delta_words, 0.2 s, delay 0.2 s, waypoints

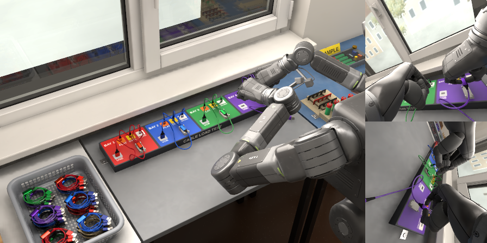R 296 1093 1397, -18 90 39, -91 0 -42, 3, tips 16 33 107, 18 56 109, 7 45 62, -10 43 56, -22 42 51. L 233 1045 1311, -19 84 50, 69 48 -55, 0, tips 21 -44 80, 17 -47 124, 6 -43 75, -10 -40 66, -22 -39 59. Base. Camera 1160, 0 67 75, 100 0 0

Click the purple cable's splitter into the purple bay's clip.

R left 1 down 6 near 2 tipnear 5 tipright 3 close 3t500505496i502491495m500499501r500500500l500500500 L right 31 away 1 tipaway 3 ccw 7 tipleft 6t501499500i499499500m500500500r500500500l500499500 B500500501
